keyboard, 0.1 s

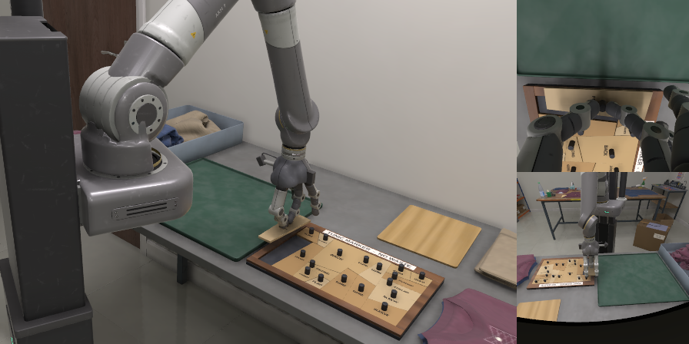R 124 637 1176, 1 100 2, 60 -2 80, 7, tips 0 -17 175, 30 95 176, 0 14 177, -30 94 176. Base. Camera 713, 3 40 92, 100 -8 0

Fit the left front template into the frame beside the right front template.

> d1 f3 s13 x7
